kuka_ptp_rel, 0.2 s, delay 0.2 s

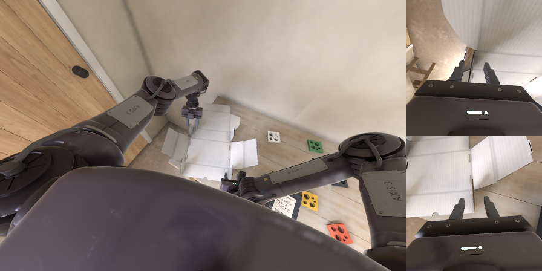R joints 75 16 -138 121 -30 -79 159, 316 -50 837, 65 14 -75, 20 -98 0, 45. L joints 74 9 -120 23 -80 32 116, 532 243 824, -34 -7 -94, 20 -98 0, 45. Torso joints 804. Base. Camera 120 24 1499, 48 17 -86, 34 -94 0

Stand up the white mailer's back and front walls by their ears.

R: PTP_REL {A1 0.33, A2 -0.19, A3 -0.33, A4 -0.14, A5 0.24, A6 0.30, A7 0.16}
R: GRIP(45.1)
L: PTP_REL {A1 -0.01, A2 -0.06, A3 -0.10, A4 -0.09, A5 0.01, A6 0.11, A7 -0.02}
